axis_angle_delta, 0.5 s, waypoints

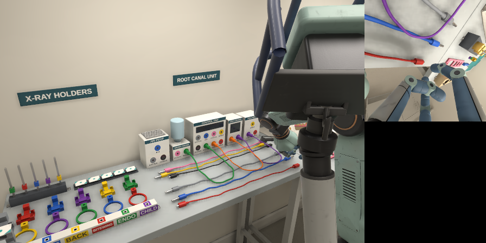R 362 -236 55, -4 -61 -79, -6 -79 61, 31, tips 0 28 102, 18 11 146, -19 11 147. Base. Camera -197 583 553, 83 -44 -36, -47 -88 -2

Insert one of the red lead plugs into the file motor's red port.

position: -0.1 0.1 -4.4; rotation: -0.09 0.26 0.96 2.6; gripper: 3.1; thumb: 0.0 0.0 0.0; index: 0.0 0.0 0.0; middle: 0.0 0.0 0.0
